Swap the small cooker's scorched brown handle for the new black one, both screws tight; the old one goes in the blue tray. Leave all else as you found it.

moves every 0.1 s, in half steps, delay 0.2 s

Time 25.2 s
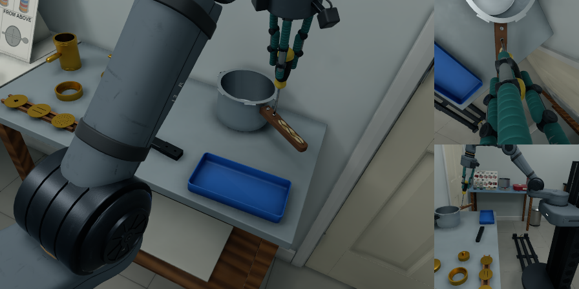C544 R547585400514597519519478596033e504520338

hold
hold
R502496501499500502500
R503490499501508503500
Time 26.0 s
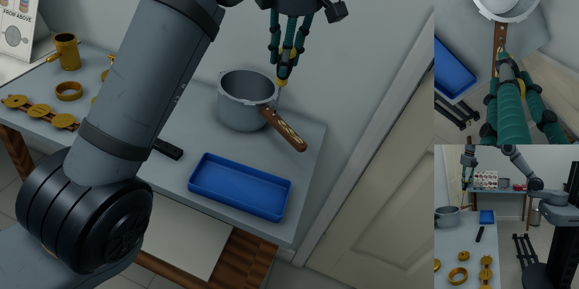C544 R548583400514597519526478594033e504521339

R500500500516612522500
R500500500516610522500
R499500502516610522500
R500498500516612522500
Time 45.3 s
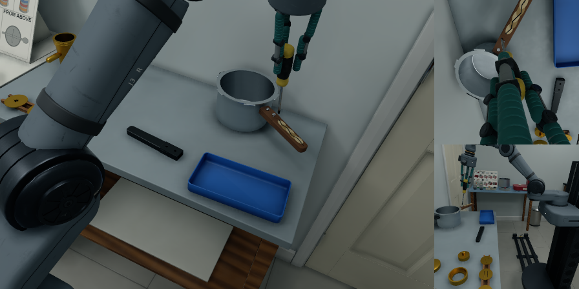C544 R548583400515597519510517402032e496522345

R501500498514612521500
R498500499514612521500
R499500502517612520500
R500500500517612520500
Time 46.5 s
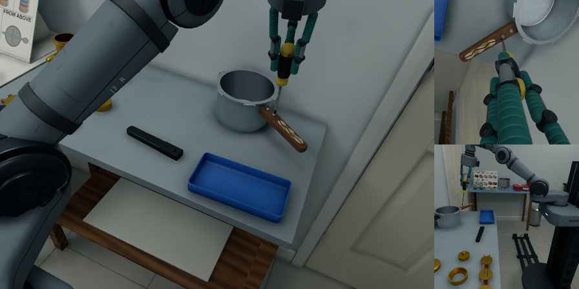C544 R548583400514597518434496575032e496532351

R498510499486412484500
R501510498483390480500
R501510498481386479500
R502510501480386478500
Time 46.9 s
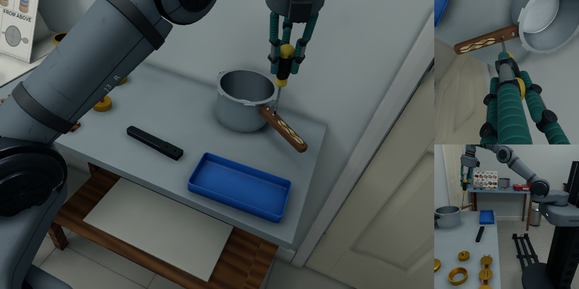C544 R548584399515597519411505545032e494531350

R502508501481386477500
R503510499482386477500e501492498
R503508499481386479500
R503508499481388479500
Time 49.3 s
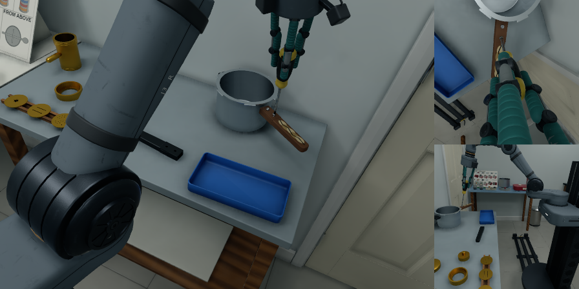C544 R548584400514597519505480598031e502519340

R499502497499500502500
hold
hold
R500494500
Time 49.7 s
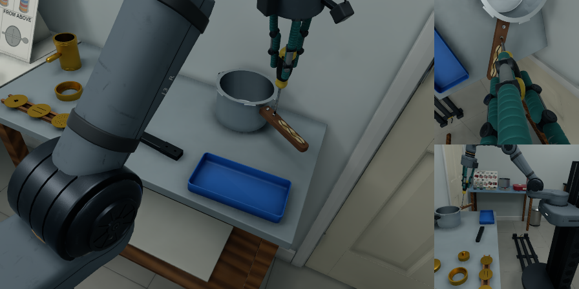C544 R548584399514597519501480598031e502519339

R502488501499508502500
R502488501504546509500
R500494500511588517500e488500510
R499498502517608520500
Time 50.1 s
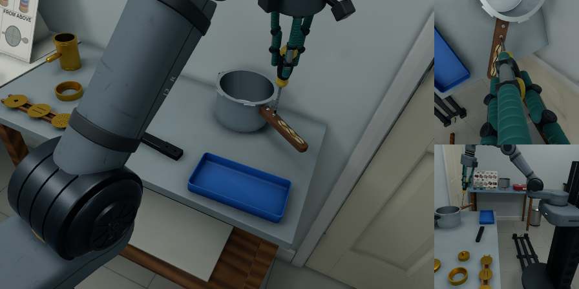C544 R548583399514597518503481598031e502520340

R499500502517612520500
R500498500514612521500
R501500498514612521500
R502500501516612522500
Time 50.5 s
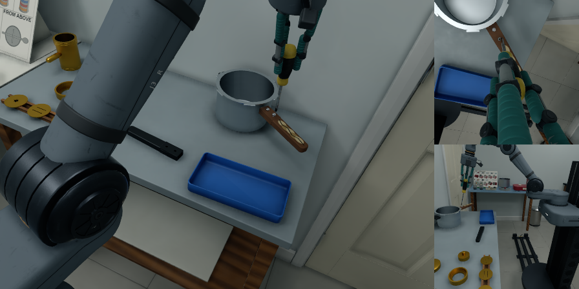C544 R548583400514597519570477567031e500520342

R499500502516610522500
R500498500516612522500
R500500500517612520500
R500500500517612520500
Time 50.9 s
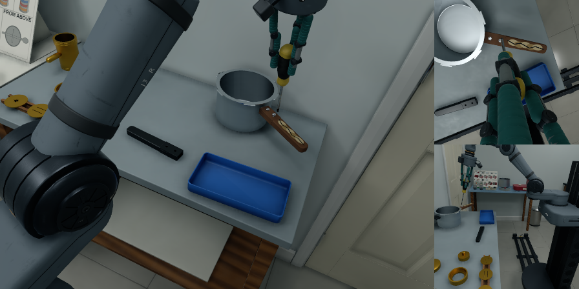C544 R548583400513597519597490480031e499521344

R500498500516612522500e491514513
R500498500514612521500
R500500500514612521500
R500500500516610522500
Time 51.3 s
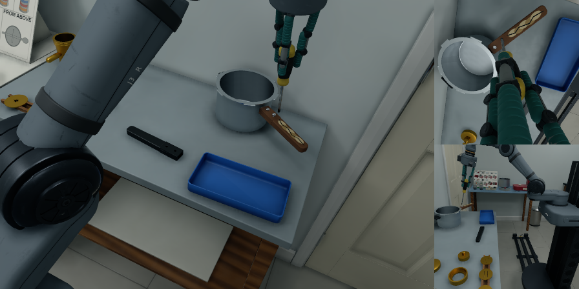C544 R549582400514597519550510414031e497522345

R501500498516610522500
R502500501517612520500
R499500502514612521500
R497500501514612521500
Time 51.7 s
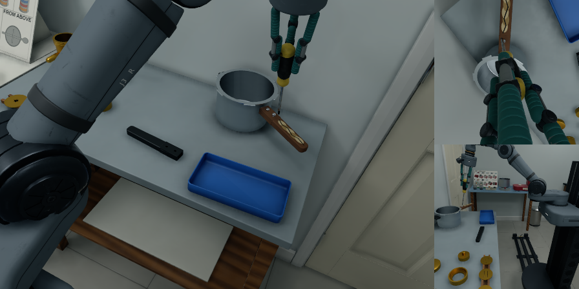C544 R549583399514597519468522408031e496525347

R500500500516612522500
R501500498516612522500e503522508
R500498500516612522500
R500500500516612522500
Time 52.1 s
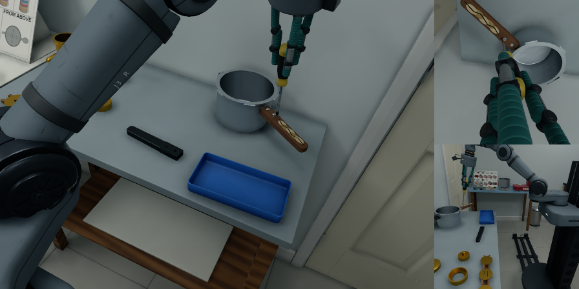C544 R549583400514597518408520466031e496528349

R500500500514612521500
R500500500514610521500
R499502502514604521500e508528511
R498506499510566512500
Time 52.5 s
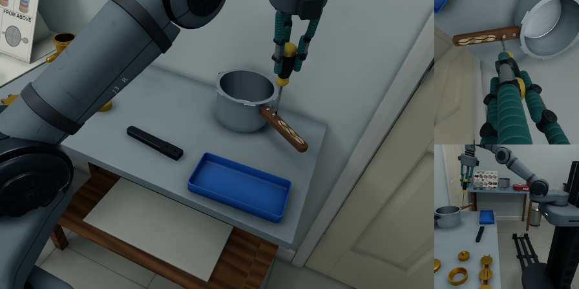C544 R549582399514597518412504548031e496533351

R499512497503516504500
R499510497493456492500
R499510497486412484500
R501510498481392479500
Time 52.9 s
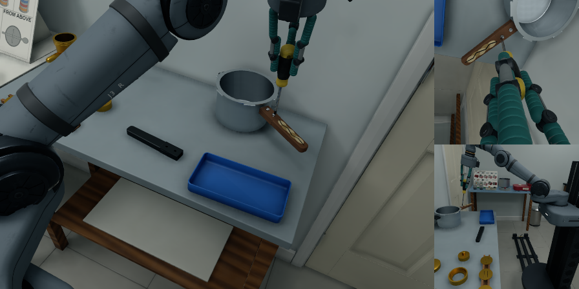C544 R548583399514597519433495574031e496537352

R501510498480388478500
R501510498480386478500
R503508499481386479500
R503508499481386479500
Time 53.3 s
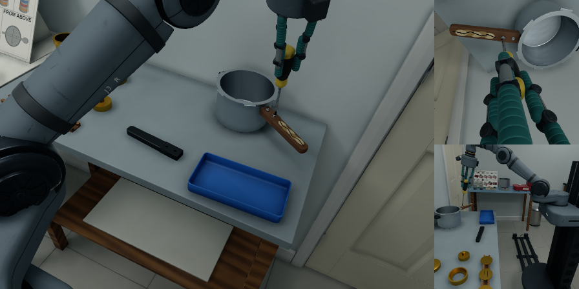C544 R548584400515597519401514504031e495533350

R505506496481388477500
R504506497483388476500e496488495
R504504497483386476500
R504504497481386477500
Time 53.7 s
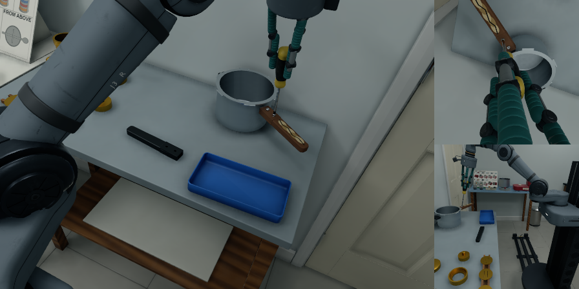C544 R548584400514597519434523428031e495528349

R504504497481388477500
R504504497482388477500
R501504498482388477500
R501504498482388477500
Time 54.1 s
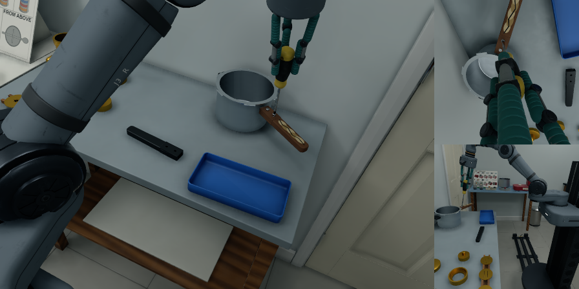C544 R548584400514597520514518403031e495525347

R502504496480388478500
R503504495480388478500
R503506495481390477500
R502506496482388477500
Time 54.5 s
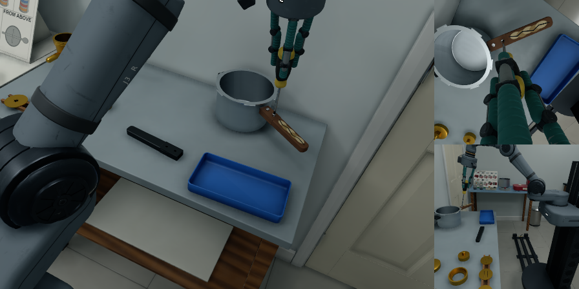C544 R548584400514597520584499445032e496522345

R502504496481388477500e506500501
R504504497481388477500
R502504496481390477500
R502504496481390477500
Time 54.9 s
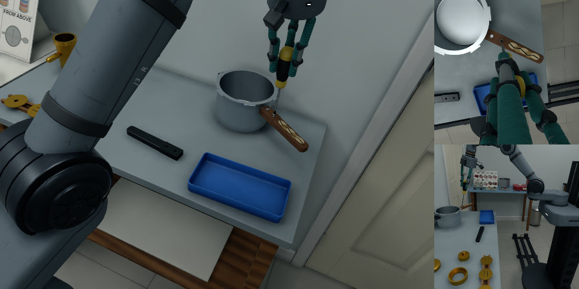C544 R548584400513597520595482526031e497520343

R504504497481390477500
R504504497481388477500
R503504495482396477500
R503504495488434487500
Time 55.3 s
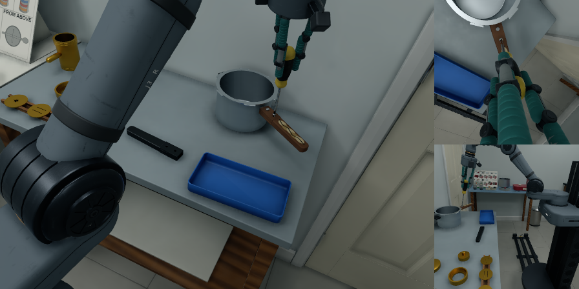C544 R548584400513597520541477588031e499520342

R502504496494476495500
hold
R501504498
hold
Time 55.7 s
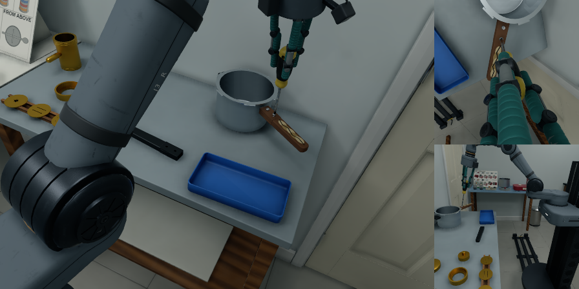C544 R548584400513597520501480598031e501519340

R503496499
R502490501499510502500
R500490500504548509500
R500494500510588516500
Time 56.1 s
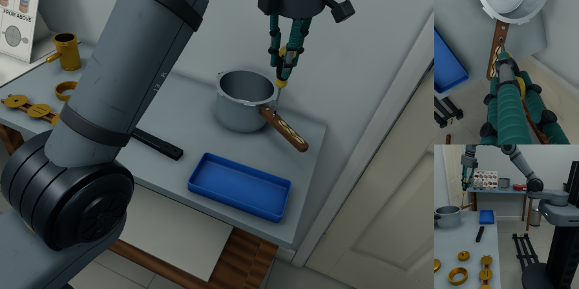C544 R548584400513597519502481598031e501519341

R499496502515608519500
R498500504516612522500
R497500501516612522500
R498500499516610522500
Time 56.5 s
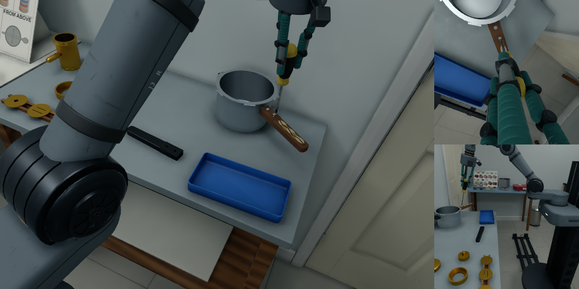C544 R548583400514597518562477575031e500520343

R500498500516612522500e486508511
R500498500516612522500
R500500500515612519500
R500502500514612521500
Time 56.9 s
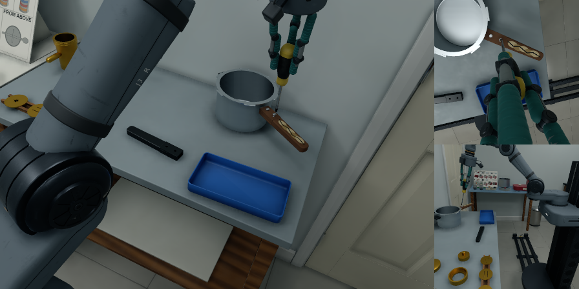C544 R548582400513597519599486500031e498522344

R500500500516610522500
R502498501517612520500
R500498500516612522500
R498500499516612522500
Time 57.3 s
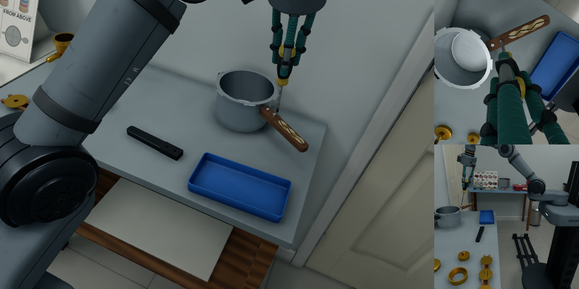C544 R548583400514597519567505426031e496523346

R500500500516612522500e497520510
R500500500516612522500
R500500500514612521500
R500500500514612521500
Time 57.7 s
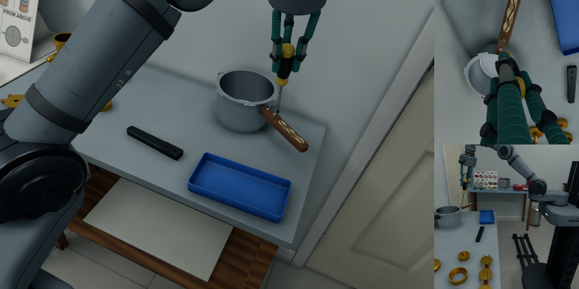C544 R548583400514597519488520403031e495526348

R500500500517612520500
R500500500517612520500
R499498502516612522500
R500500500516612522500e509524514
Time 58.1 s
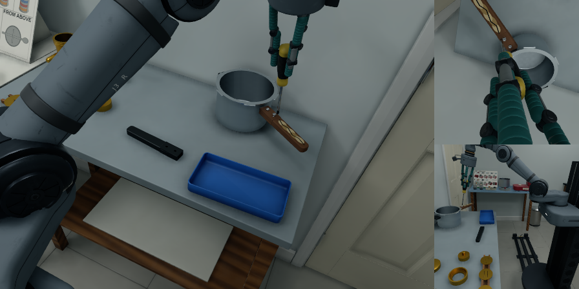C544 R548583400515597519418522447031e495530350

R500500500516612522500
R500500500516612522500
R500500500516610522500
R501502498514604521500
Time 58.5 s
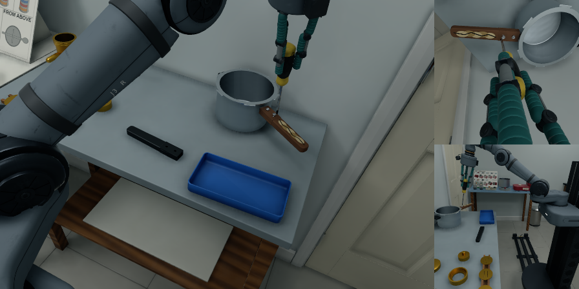C544 R548582400515597518404509528031e496535351

R498506499509564514500
R498510499501516503500e503516508
R498510499493458492500e496502500
R499510497486412484500e491488495
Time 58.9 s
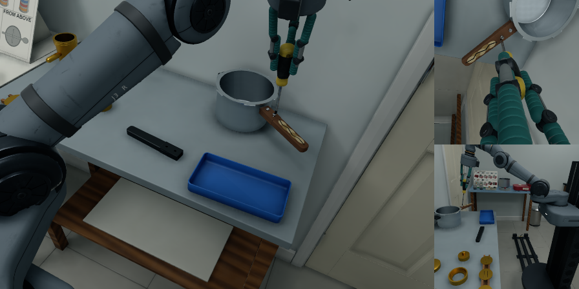C544 R548583400514597519436495577031e497538353

R501510498483390480500
R501510498481388479500
R500510500480386478500
R500508500480386478500
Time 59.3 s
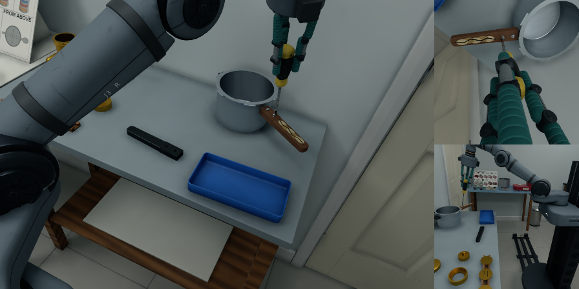C544 R548583400515597519404509525031e496537352

R503508499481386479500
R504508497481386479500e501488494
R503508499482386477500
R503508499481386477500
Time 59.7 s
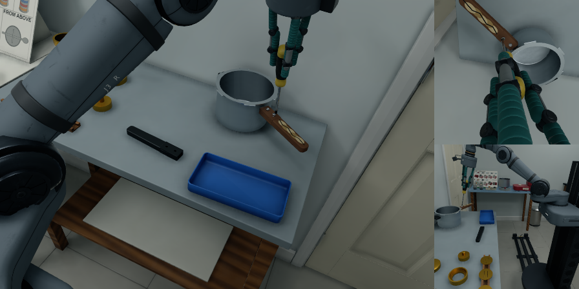C544 R548583400514597519420523444031e494532350

R503508499481386477500
R504508497482388477500
R504508497482386477500
R505504498481386477500
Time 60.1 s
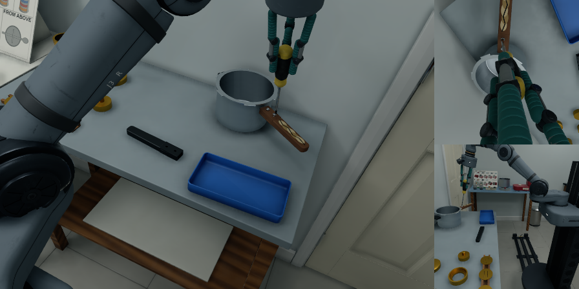C544 R547584400514597520492521403031e494528349

R503504499481386477500
R504504497482386477500e503492495
R504504497483388476500
R503504499483386476500
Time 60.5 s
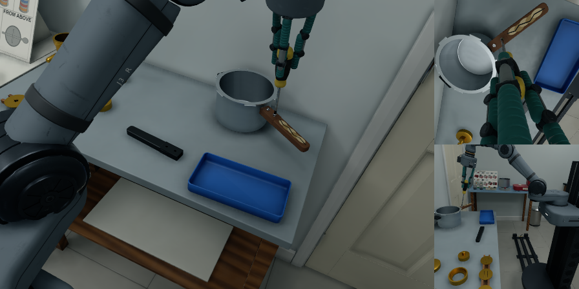C544 R548584400514597519570505428031e495525347

R503504499482388477500
R505504498482388477500
R503504499482388477500
R503504499483388476500
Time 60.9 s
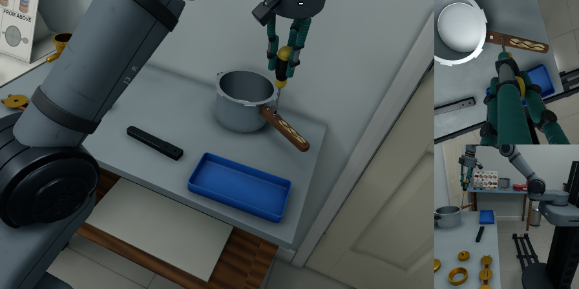C544 R548584400513597519599486504031e496522345

R501504498482388477500
R503504499482388477500
R503504499482388477500
R501504498484396478500
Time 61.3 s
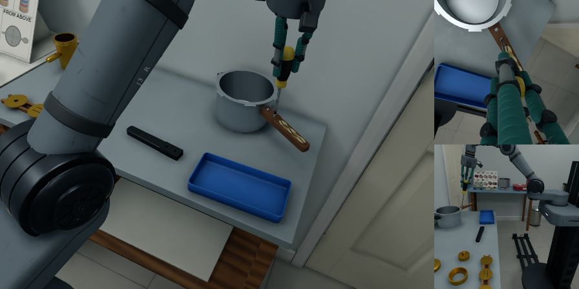C544 R548584400514597519559477577031e498520343

R501504498488436487500
R501504498496478495500
hold
R501504498498500499500
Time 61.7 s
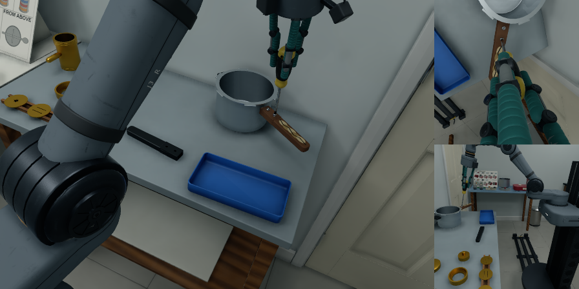C544 R548584400514597519502481598031e499519342

Re497508510
hold
hold
R500496500
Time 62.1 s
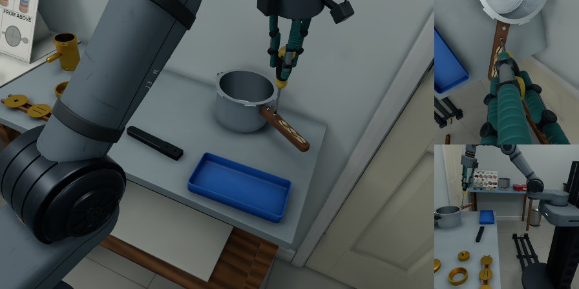C544 R548584400514597519500480598031e499520342

R502488501499510502500
R502486501504548509500
R500490500511588517500
R497494501516608522500
